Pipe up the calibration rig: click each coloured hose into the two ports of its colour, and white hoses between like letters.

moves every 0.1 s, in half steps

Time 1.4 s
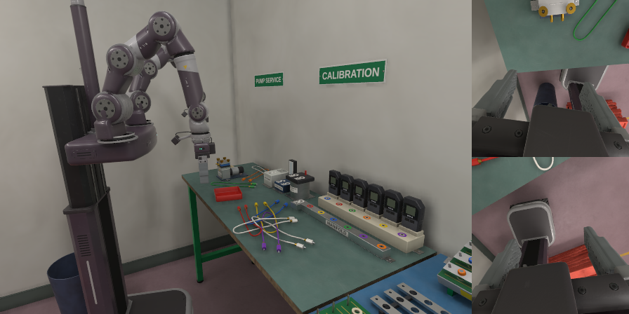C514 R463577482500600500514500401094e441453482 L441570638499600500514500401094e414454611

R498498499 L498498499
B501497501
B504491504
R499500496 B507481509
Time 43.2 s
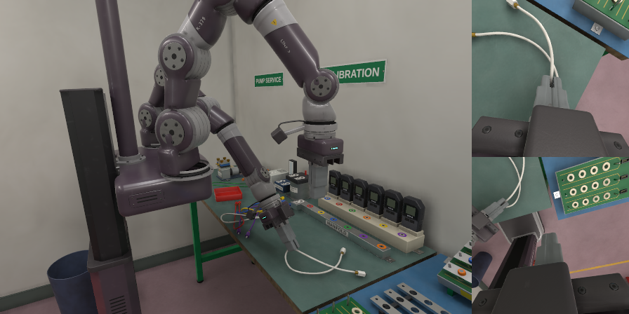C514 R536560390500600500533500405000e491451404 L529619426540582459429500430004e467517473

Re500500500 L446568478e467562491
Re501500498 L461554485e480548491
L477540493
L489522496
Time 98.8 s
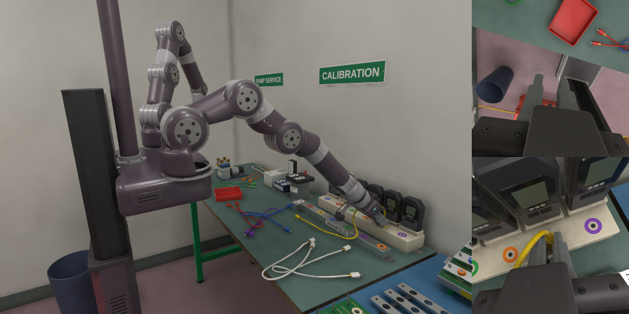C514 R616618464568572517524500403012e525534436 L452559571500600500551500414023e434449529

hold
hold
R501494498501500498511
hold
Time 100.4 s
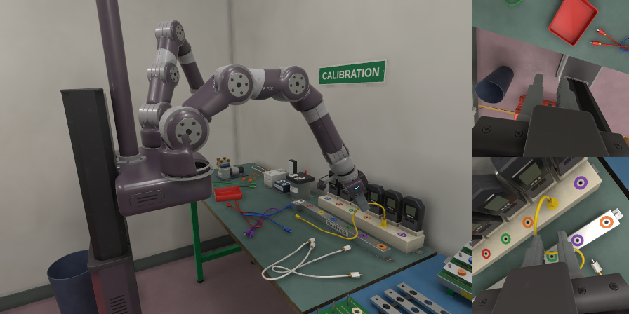C514 R598603464548587513498515401023e529499440 L452559571500600500551500414023e434448529

R464496513508516521500
R464500513508516520500
R468502515508516520500
R471500518510516522500
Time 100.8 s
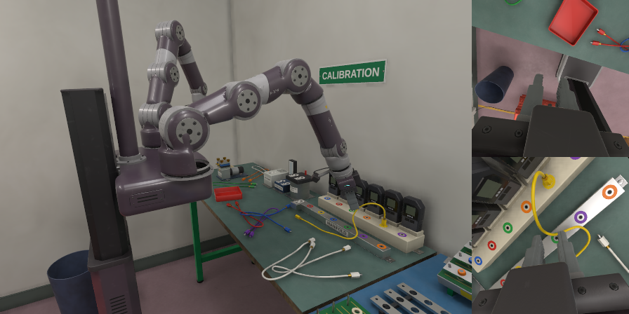C514 R591603467536592512484519403023e531494443 L452559571500600500551500414023e434448529

R470502520510514522500
R467504523509518524500
R453508535514528534500
R439510545519536546500
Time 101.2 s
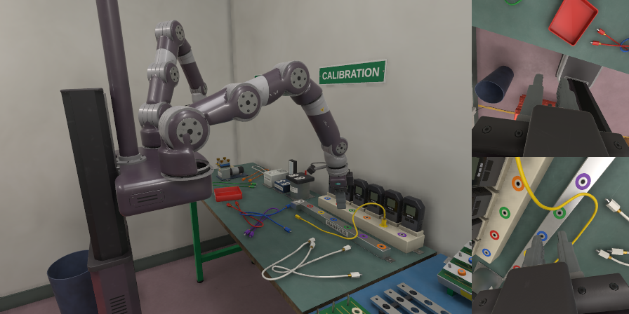C514 R582605474517597516462522410023e531496445 L452559571500600500551500414023e434448529

R433512552521540551500
R430516553523542552500
R432518553521540551500
R429522557521540553500
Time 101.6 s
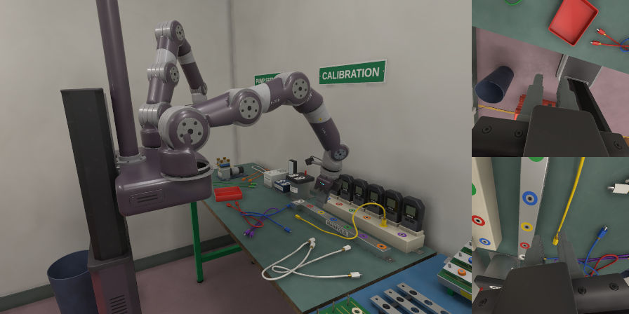C514 R567609486487594531431514429023e532502447 L452559571500600500551500414023e434448529

R428530560521540551500
R433538558519536544500
R452542543512524527500
R471538524506512515500
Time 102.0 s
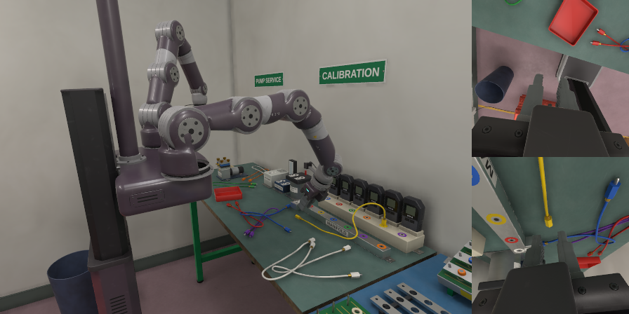C514 R555617498471585545415500447023e533514450 L452559571500600500551500414023e434448529

R487522508
hold
hold
hold
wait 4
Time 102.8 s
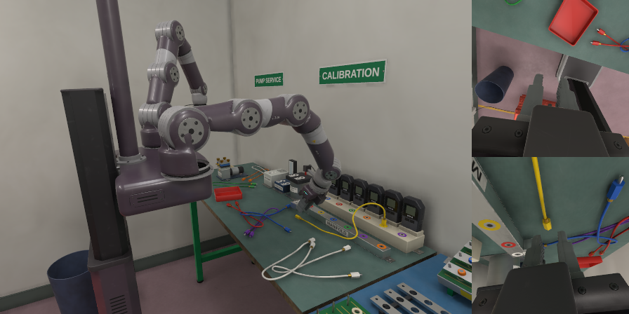C514 R554619498470584546415499448023e533517451 L452559571500600500551500414023e434448529

R497512503502502501500
R494528511504502499500
R493534515504502499500
R495532515504502499500
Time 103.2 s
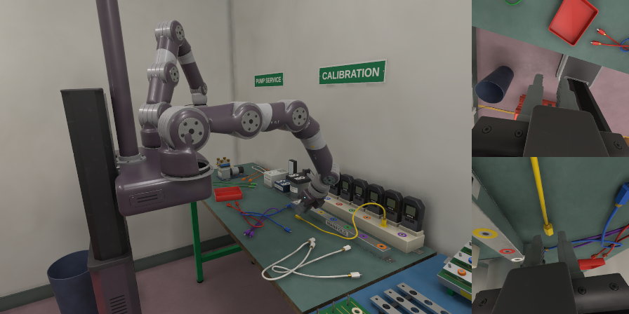C514 R554624501471583548414500448023e532522452 L452559571500600500551500414023e434448529

R494528513
R493522508
R495514503
R498506499
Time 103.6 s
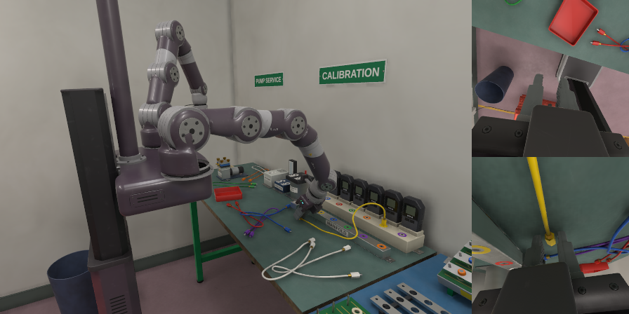C514 R553629503471582549414500449023e531528453 L452559571500600500551500414023e434448529

hold
hold
hold
R499498497500500500477
hold
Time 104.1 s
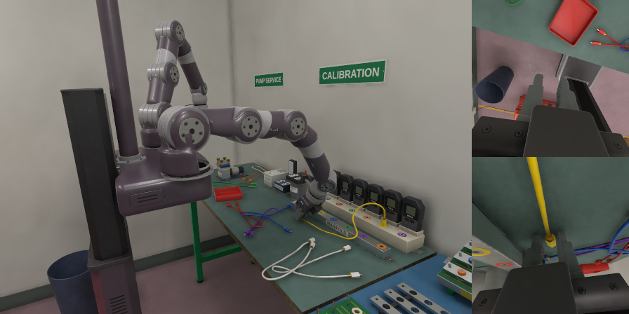C514 R553630503471582549414500449012e531528453 L452559571500600500551500414023e434448529

hold
hold
R499482497
R499452497
